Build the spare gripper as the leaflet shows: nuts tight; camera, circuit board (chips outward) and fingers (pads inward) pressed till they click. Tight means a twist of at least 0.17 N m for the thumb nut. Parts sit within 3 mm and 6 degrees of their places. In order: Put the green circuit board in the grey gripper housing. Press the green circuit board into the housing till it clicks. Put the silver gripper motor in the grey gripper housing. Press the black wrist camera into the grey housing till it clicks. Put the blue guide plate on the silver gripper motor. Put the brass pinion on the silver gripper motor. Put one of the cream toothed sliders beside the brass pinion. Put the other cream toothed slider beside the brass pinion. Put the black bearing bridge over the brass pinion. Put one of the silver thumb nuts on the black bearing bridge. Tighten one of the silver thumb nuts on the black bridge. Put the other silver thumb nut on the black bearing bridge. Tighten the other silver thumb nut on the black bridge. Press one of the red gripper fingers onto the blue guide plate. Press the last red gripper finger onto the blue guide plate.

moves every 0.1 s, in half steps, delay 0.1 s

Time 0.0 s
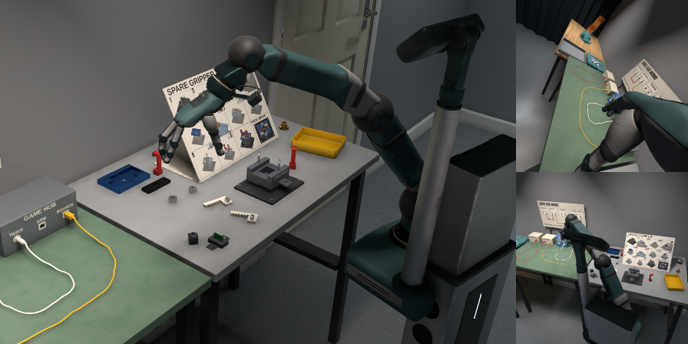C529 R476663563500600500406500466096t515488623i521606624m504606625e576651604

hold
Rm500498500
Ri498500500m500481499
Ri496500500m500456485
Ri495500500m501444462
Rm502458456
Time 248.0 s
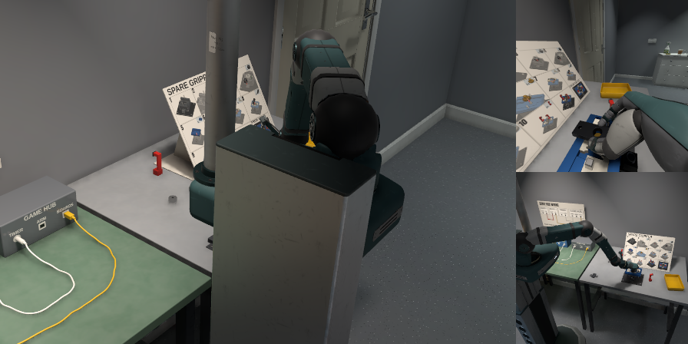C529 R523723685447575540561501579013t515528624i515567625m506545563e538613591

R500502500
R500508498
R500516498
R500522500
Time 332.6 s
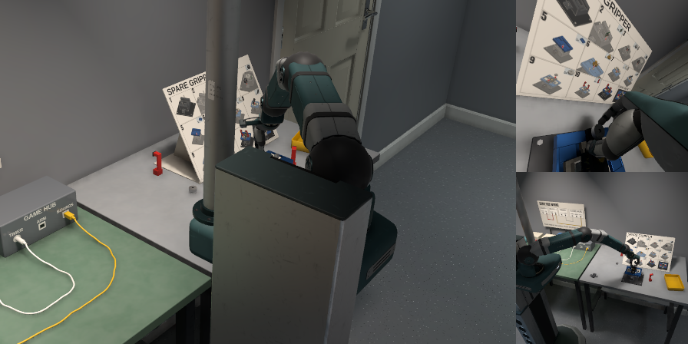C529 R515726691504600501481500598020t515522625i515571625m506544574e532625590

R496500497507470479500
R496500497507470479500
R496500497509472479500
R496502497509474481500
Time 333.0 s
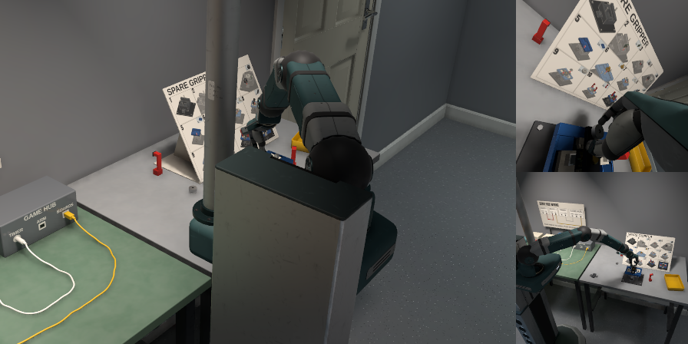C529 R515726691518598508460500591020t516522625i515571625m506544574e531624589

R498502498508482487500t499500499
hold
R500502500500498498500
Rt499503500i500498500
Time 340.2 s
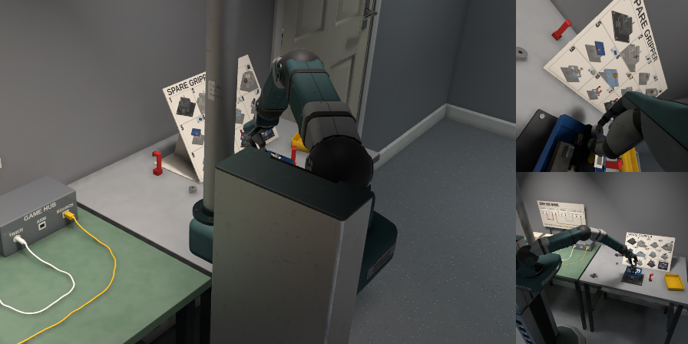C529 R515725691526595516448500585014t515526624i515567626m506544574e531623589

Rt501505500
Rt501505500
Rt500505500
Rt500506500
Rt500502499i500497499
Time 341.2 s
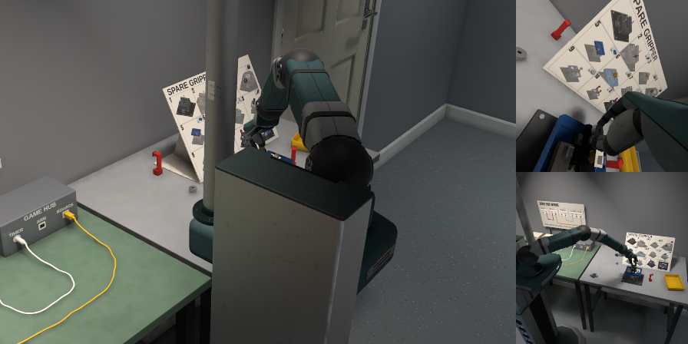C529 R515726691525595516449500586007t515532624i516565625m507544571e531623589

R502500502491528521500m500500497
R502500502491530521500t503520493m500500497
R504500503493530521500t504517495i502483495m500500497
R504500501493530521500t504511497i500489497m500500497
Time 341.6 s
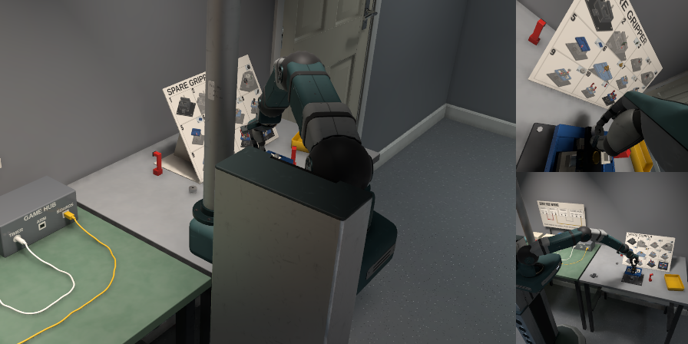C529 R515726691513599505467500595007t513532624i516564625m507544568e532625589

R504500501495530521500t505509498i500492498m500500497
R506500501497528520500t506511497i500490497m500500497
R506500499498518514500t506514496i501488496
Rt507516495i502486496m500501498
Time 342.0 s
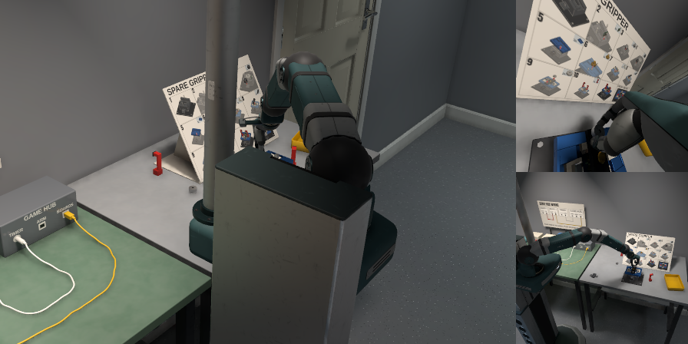C529 R515726691499600500487500599007t512532624i516565625m507544564e533625590

Rt507518494i502483495
R502500500500500500500t508520493i502481494
R502500500t508520493i502480493
R502500500500502502500
R504500499498514510500
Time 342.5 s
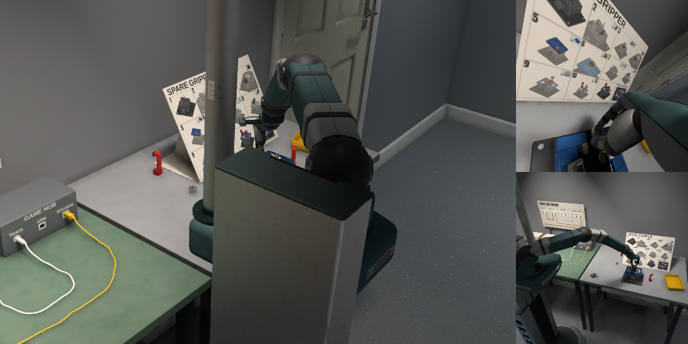C529 R514726691498600500488500599007t512533624i515564625m507545562e533625590

R506500499499524518500
R508500499499530522500
R509500497501530522500t510520493i503481494
R509502497503530523500
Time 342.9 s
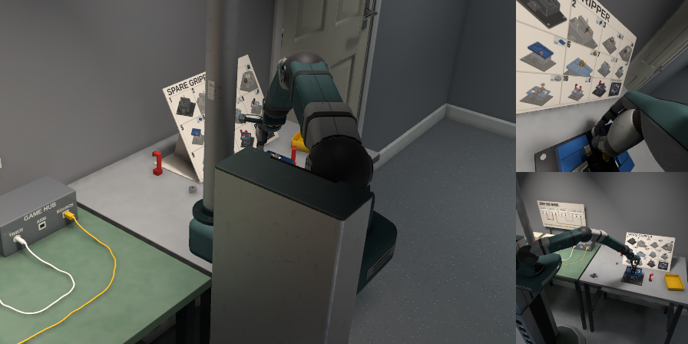C529 R514726691486599501505500600007t510533624i515565625m507545562e533624590

R509502497503530523500t512520493
R509502497502530525500
R509504497505528523500
R509504497504518515500
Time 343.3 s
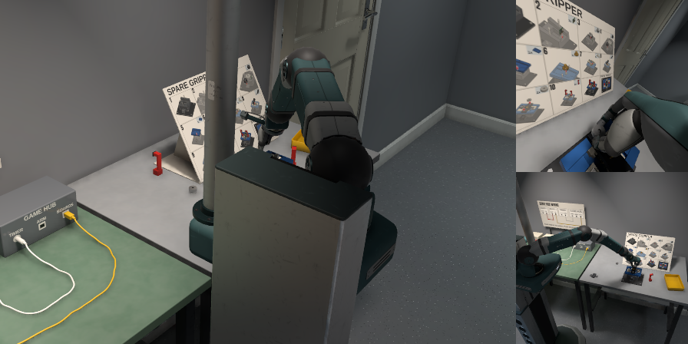C529 R515725691471595507525500597007t509533623i516565626m507545562e534622589

R506504499501508506500t515520493i502480493
hold
hold
R500502500t510515495i502485495
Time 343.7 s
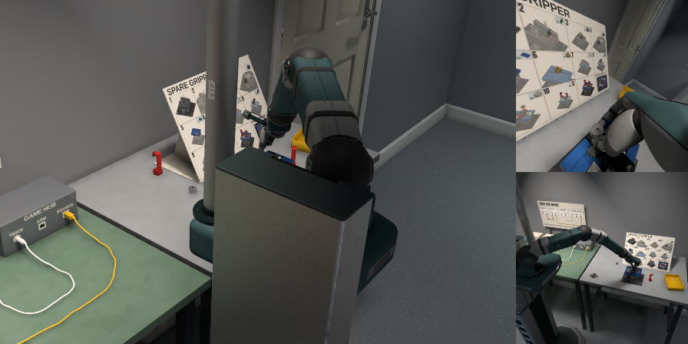C529 R516726691467594510531501595006t513534623i515565625m507545562e535621589

Rt501505499i501495499
R496502501t497499500i501502501
R496502501t497496500i501504500
Rt498494500i500505500
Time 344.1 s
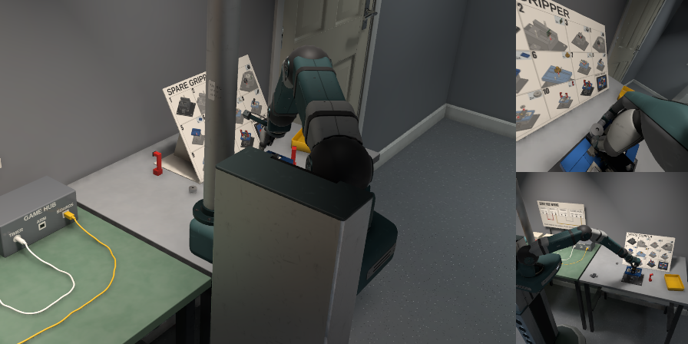C529 R515725691467594510531501595008t511533623i515567626m507545562e535621589

R500502502t502489500i500506499m500499505
Rt504487501i500504500m500498507
Rt504492501i500501500m500498508
Rt503498501i500499500m500500506
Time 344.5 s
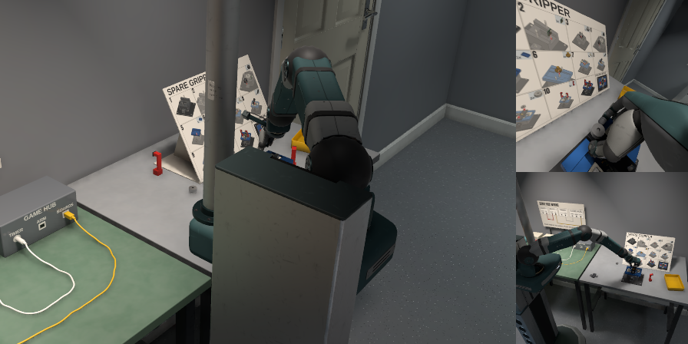C529 R515726691467594510531501595021t513522624i515573625m507543568e535621589

R500488500m500501505
R500476500i500499500
R500468500
R500472498
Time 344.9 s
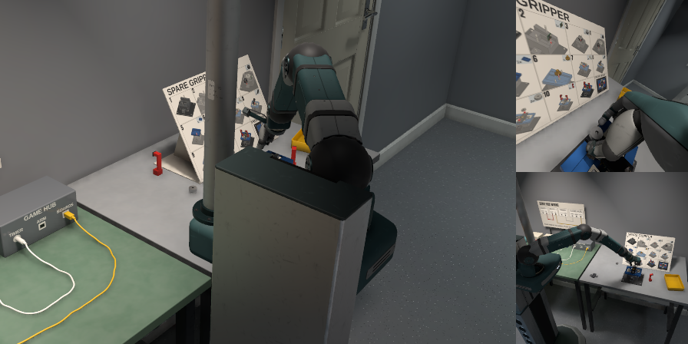C529 R515723691467594510531500595021t515522625i515572625m507544574e535620589

R500482500
R500494500
hold
hold
hold
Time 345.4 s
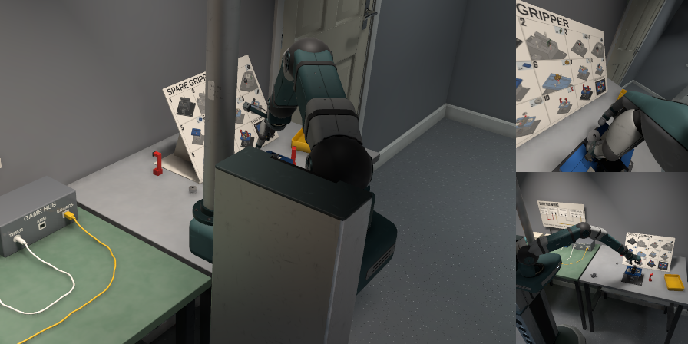C529 R515720691467594510531501595021t515522625i515572626m507544574e535616588

R488482496501492496500
R477466490502484490500t500499500i500501500
R462468484502476484500
R450486480503472482500
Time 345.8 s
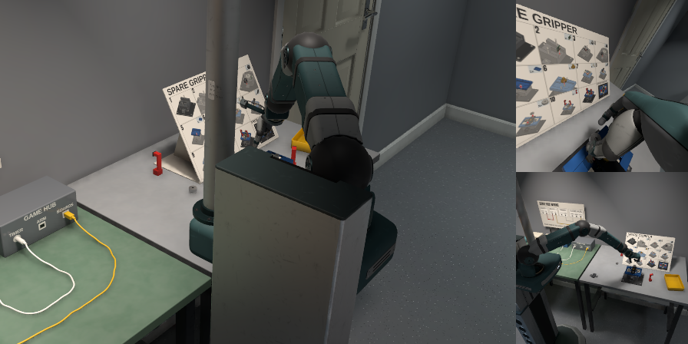C529 R512715690471595509524498597021t515522625i515572626m507544574e534613587

R444496479503468482500
R441500479503468480500t500499500i499501500
R443500479503468480500
R443502477503468482500t500499500i500501500
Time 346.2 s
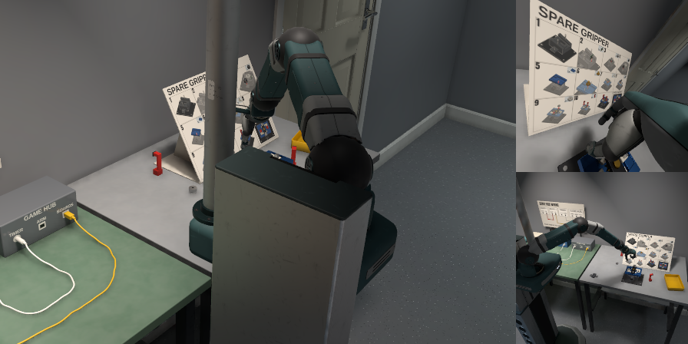C529 R502715685483598506501494600023t515521625i515573626m507544574e529610586

R445506477505468483500
R445512477505468481500
R446518480505468481500
R448524480505468483500t500499500i500501500
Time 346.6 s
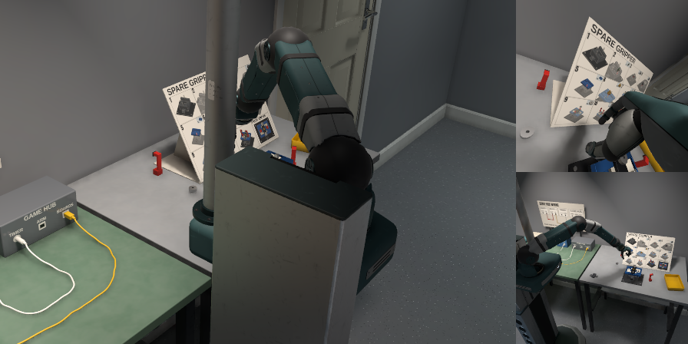C529 R491716681495600507477492597024t515520625i515574626m507544574e523610584

R448528480505468483500
R451532478505468481500
R451534478507468483500
R452536481507470483500
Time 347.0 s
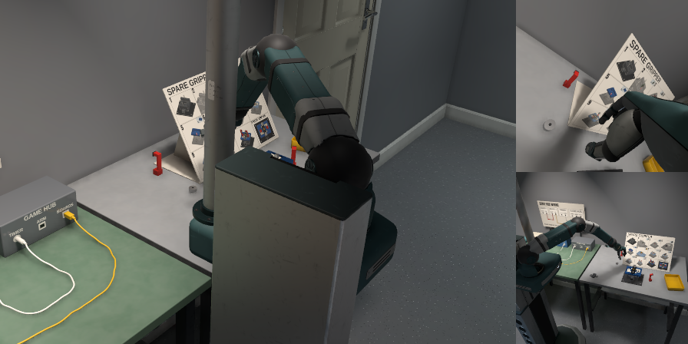C529 R481722677507599511454494589025t515520625i515574626m507544574e517614584

R452538481507468483500
R454536481507468481500
R453540479509468483500
R457544479509470483500
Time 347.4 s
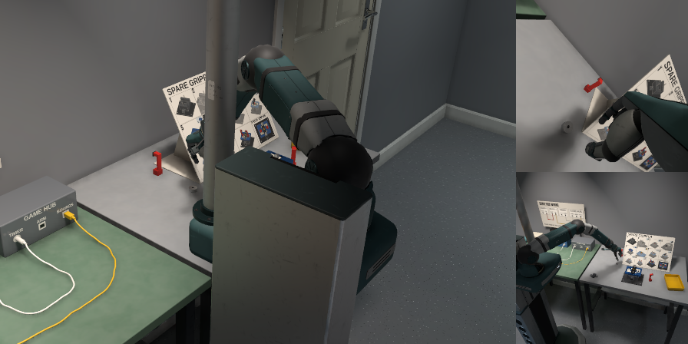C529 R472730673517597519434497575025t515519625i515574626m507544574e512620583

R468550485506480489500
R481548491503490494500
R493532495500496498500
hold
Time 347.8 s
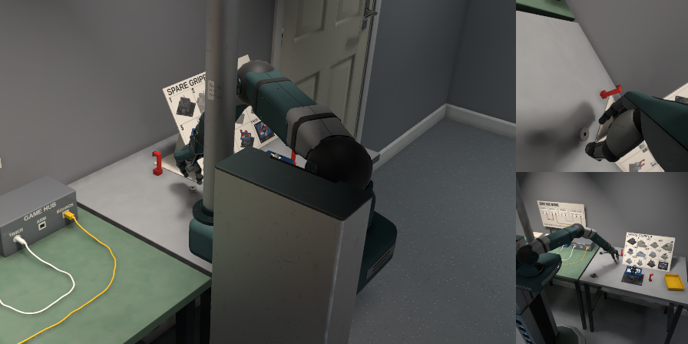C529 R467740671521595524425500566025t515519625i515575626m507544574e508629583

hold
hold
hold
R502518500
R502534500502500500500
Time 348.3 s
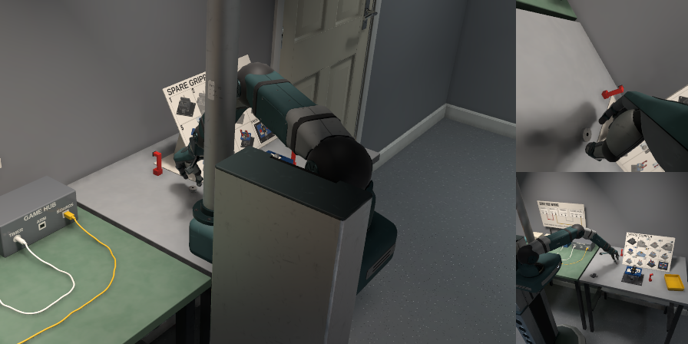C529 R467741671521595524425500566025t515519625i515575626m507544574e508630583

R504540501
R502530500
R502516498
hold
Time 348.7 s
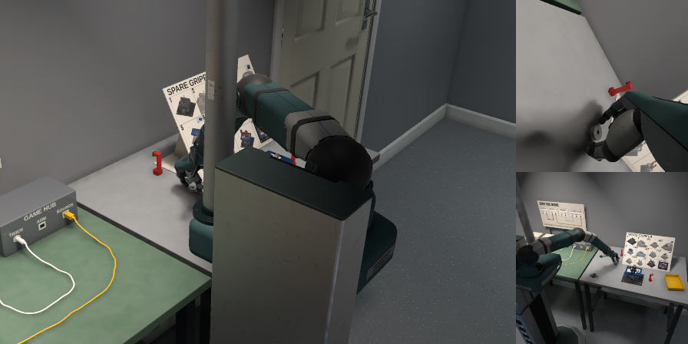C529 R467748671521595525425499566025t515519625i515575626m507544574e508636583

hold
Rt501506500i500494500
hold
Ri500494500
Rt500505500i500494500
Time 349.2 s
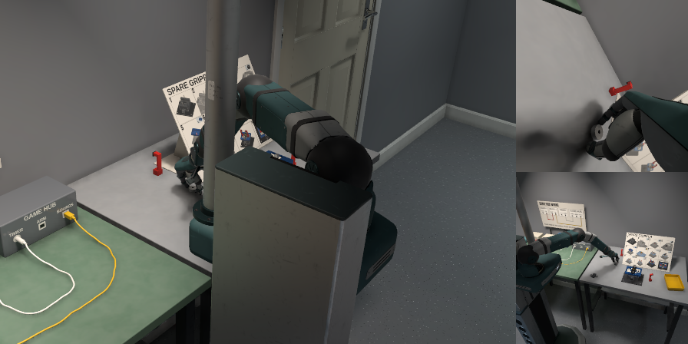C529 R467748671521594525425499566020t515523625i515570626m507544574e508637583

Rt500505500i500494500
Rt500505500i500494500
Rt500505500i500494500
Rt501503500i500498500
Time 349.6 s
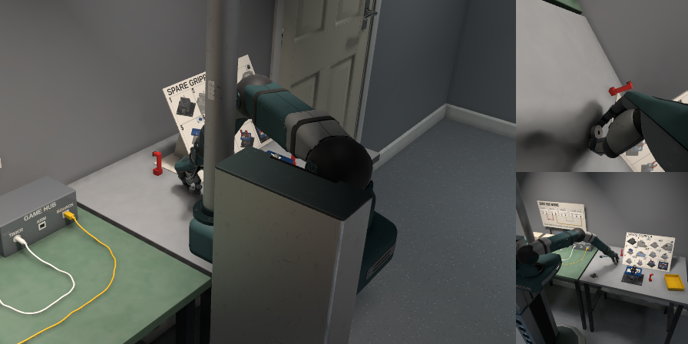C529 R467748671521594525425499566012t515527625i515564626m507544574e508637583

Rt501505498i501495498
Rt501509497i501491497m500500497
Rt502512496i502487496
Rt501509498i501492498m500500497
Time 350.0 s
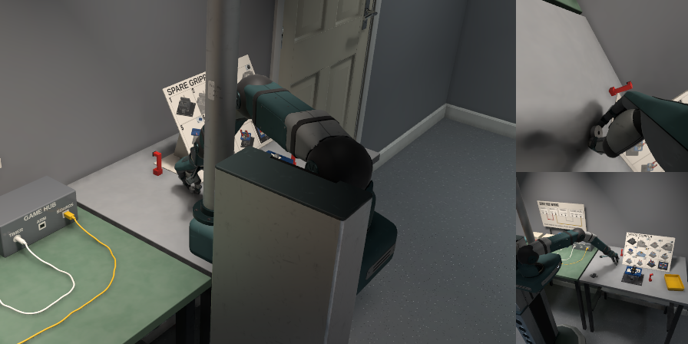C529 R467748671521594525425499566010t515528624i515562625m507544573e508637583

R500498500t501505499i501495499m500500497
R500488500m500500497
R500476500m500500497
R500468500t500505499m500500497
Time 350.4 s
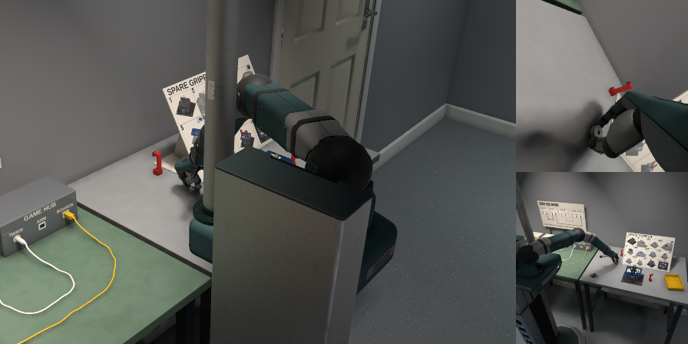C529 R467747671521594525425499566010t515529624i515563626m507544569e508636583

R500470500
R500480500
R500492500
hold
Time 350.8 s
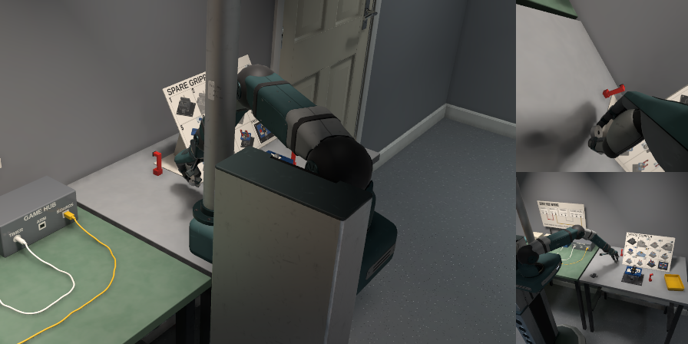C529 R467742671521594525425499566010t515528624i516563626m507544567e508631583

hold
hold
R508472501
R518446503500502500500
R545432507500508500500t500506499
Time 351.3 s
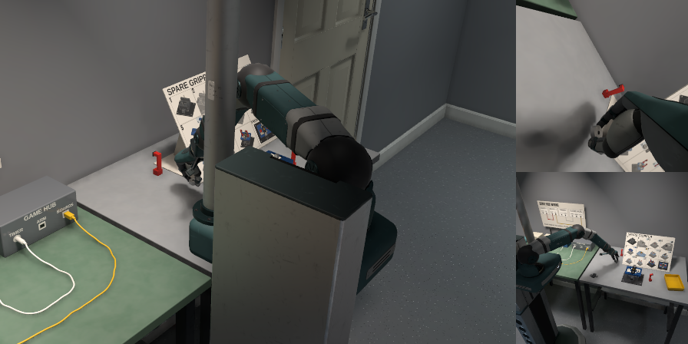C529 R467740671521594525425499566010t515528624i516563626m507544566e508629583

R571434509500512500500t500505499
R589436514500514500500
R593440514500516500500t501506499i501493498m500500499
R595444515500516502500t501508498i501492497m500500498
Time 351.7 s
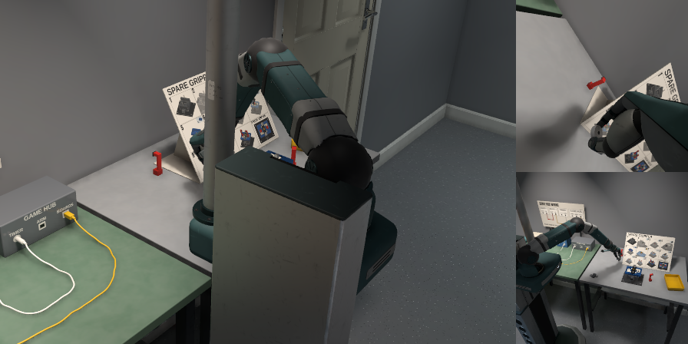C529 R480726673522594524430498571010t515528624i516563626m507544566e514615583

R599450515500516500500t501509498i501491497
R605462516500518500500t501510497i501490497m500500498
R609476517500518500500t501507499i501494499
R611490517502518500500t501505499i501495499
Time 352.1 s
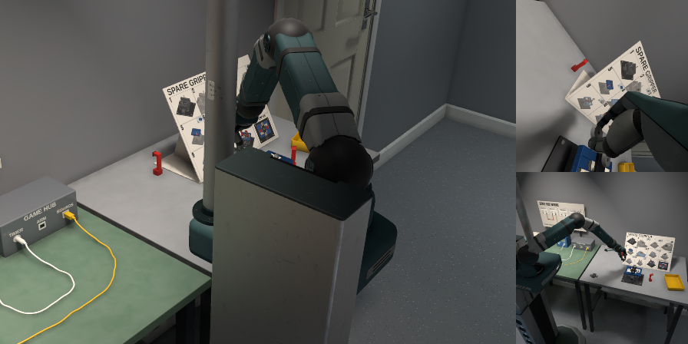C529 R500716676524595522439497579010t515528624i515562625m507544565e524604582

R608498519502518500500t500505499m499500501
R599504515500516500500
R583508513500514500500m500500502
R555520509502510500500
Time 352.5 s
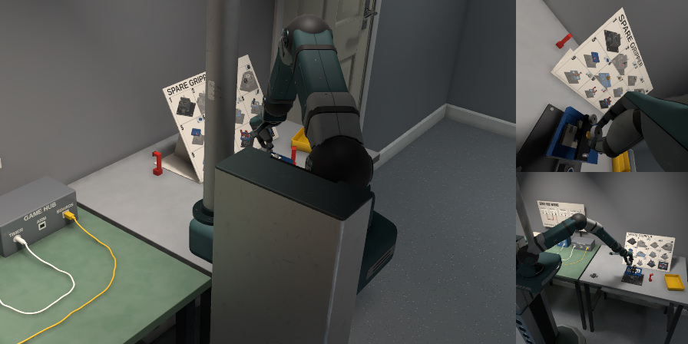C529 R519715679526595520449496586010t515528624i516562626m506544564e534603584

R530530505
R512524502
hold
R500498498500500500500
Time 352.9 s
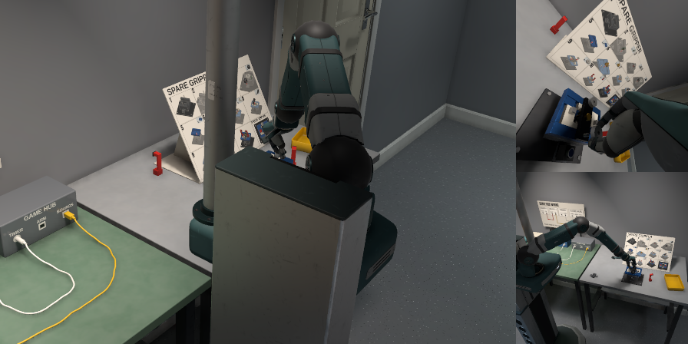C529 R529720680527594519454496588010t515528624i516562626m507544566e537607586

R500498498
hold
hold
hold
R502508500
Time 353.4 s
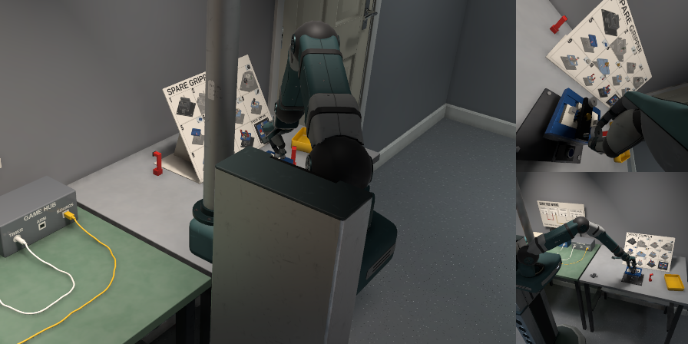C529 R529720680527594518454496588010t515528624i516562626m507544566e537607586

R504516503
R504520503
R502516502
R500510500
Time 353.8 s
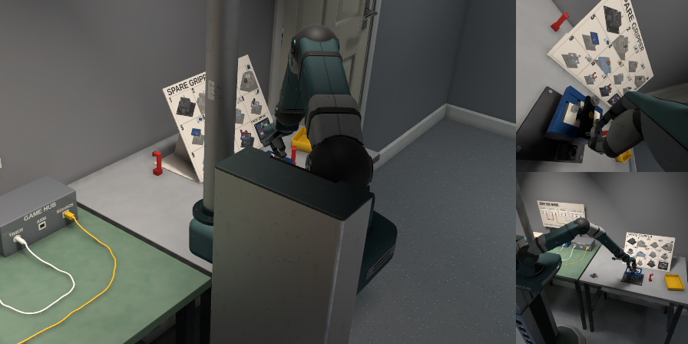C529 R529722681527594518454496589010t515528624i516562626m507544566e537609586

hold
hold
hold
R500502500
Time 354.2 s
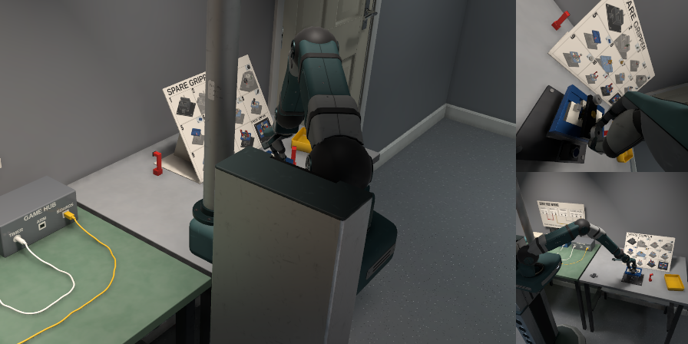C529 R529724681527594518454496589010t515528624i516562626m507544566e537610587

R500506500498502502500
R502506502491510507500
R503502505486518514500
R505500505487526520500t502507498i501494498
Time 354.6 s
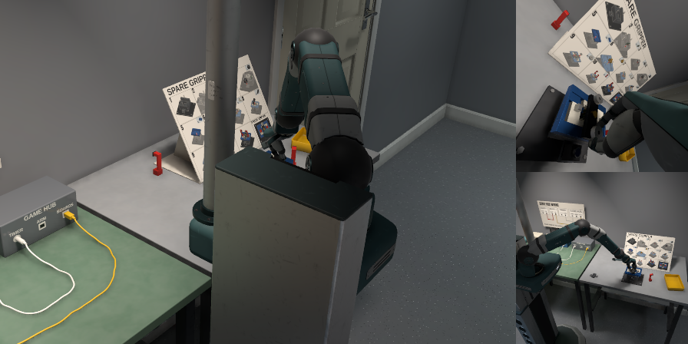C529 R529725681526595515456497590010t514528624i516562625m507544566e537611587

R506502503490530523500t502508498i501493498m500500499
R506502501492530523500t503510498i501492498m500500498
R506500501495532521500t502506499i500496499
R506502501497532522500t502507499i500495499
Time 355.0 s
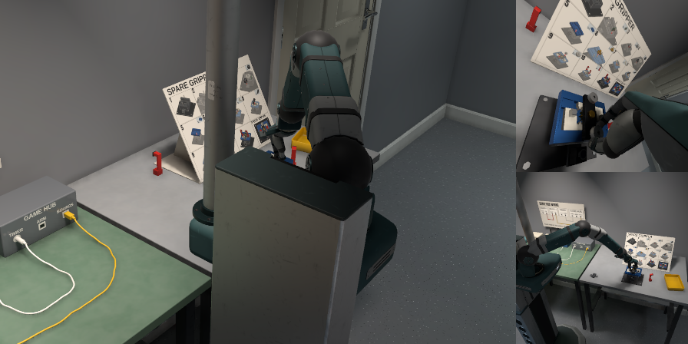C529 R529725681513599504475500597010t514528624i516562625m507544565e538612587

R506502501497532522500t502508498i501493498
R506502499499532522500t502507498i501494498
R506502499501532522500t502508498i501493498
R506502499501530522500t502509498i501492498
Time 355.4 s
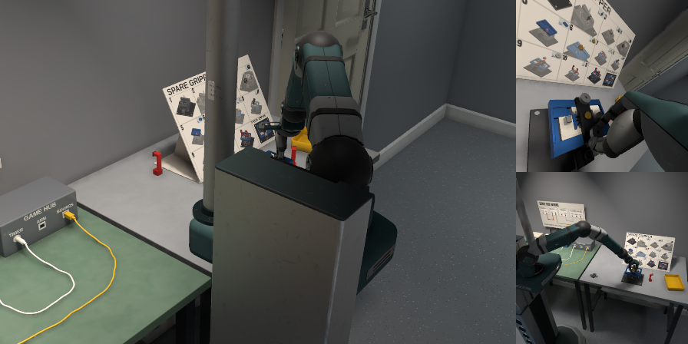C529 R530725681497600500498500600010t515528624i516562625m507544564e540612588

R506502499501530522500t502511498i501491498m500501499
R507502497503530523500t502512497i501489497
R507502497507530523500
R507502497507530523500
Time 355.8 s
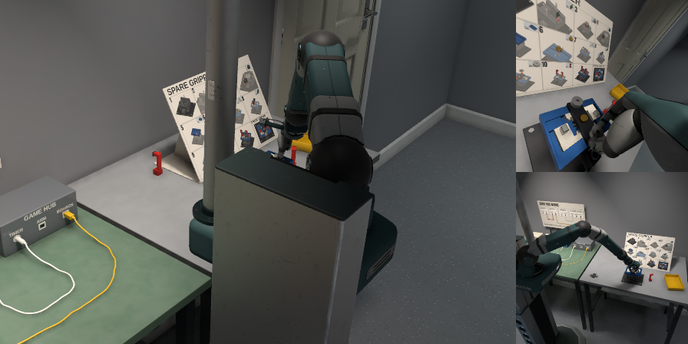C529 R530725681481598503520500598010t515529624i516562626m507545563e541612587

R507502497509530524500
R507504497509528524500
R505504495510526524500
R505504495512526524500
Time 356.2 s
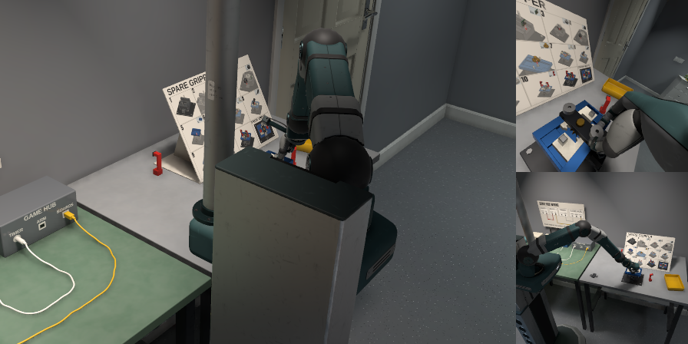C529 R531725681467593514540500591010t515529624i515562625m507545563e542611587

R505504495514526524500
R505504495514524524500
R503504494516522525500
R503504494518520525500
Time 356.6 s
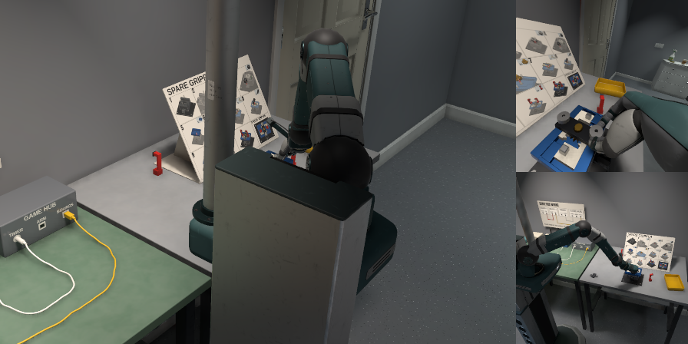C529 R531725680455584530556501583010t515529624i515562625m507545563e542611587

R503506494519518523500
R503504496512512514500
R502502498505504505500
hold
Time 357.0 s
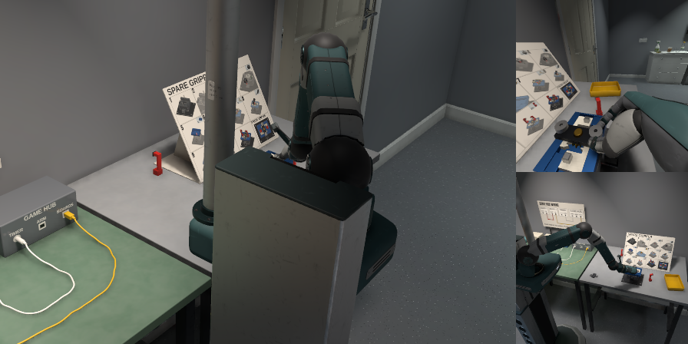C529 R531725680448572545566501575010t516529624i515562625m507545563e542613588

hold
Rt500509498i501492498
Rt500503499i500497499
Rt500499500i500501500
Rt500497500i500503500
Rt500495500i500505500
Rt500493500i500510500m500498503
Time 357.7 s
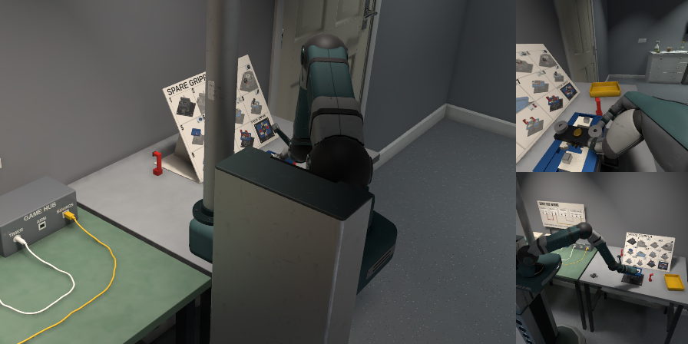C529 R531725680448572546566501575013t516527624i515563626m507545563e542614588

Rt500496500i500507500m500499503
Rt500499500m499499508
R498498500498500500500m499499507
R496498499491492491500m500500506
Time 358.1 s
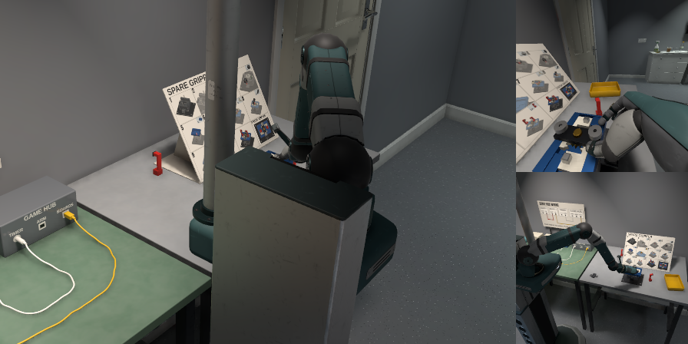C529 R531725680448572546566501575021t516521624i515572626m507544567e543614588

R494496501485484481500m500500503
R493494503481480477500m500500502
R495494503482478475500m500500502
R497496504484476475500
